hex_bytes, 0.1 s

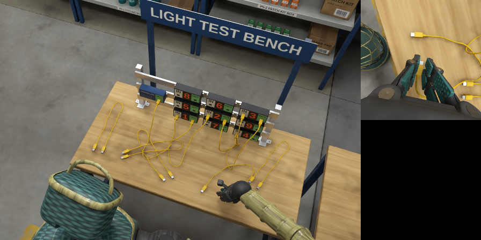R 261 1687 653, -20 94 28, 78 -2 62, 16. Base. Camera 2591, 3 84 54, 100 -3 0

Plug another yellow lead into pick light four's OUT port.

7DC827806756867931DEA800800800
